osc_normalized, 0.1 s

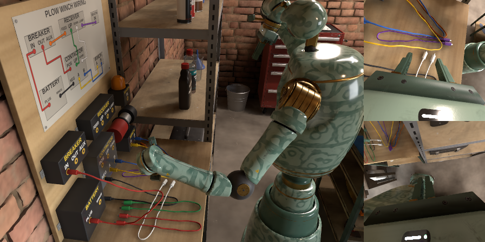R 264 -105 418, 32 12 -94, 35 -94 0, 6. L 478 384 90, 20 -61 -76, -95 -30 0, 60. Base. Camera 64 1118 794, 35 -79 -50, -92 -40 0

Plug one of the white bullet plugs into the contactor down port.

[0.000, 0.000, 0.000, 0.000, 0.000, 0.000, 0.85, -0.027, -0.039, -0.076, -0.001, -0.003, -0.094, -0.10, 0.000, 0.000, 0.000]
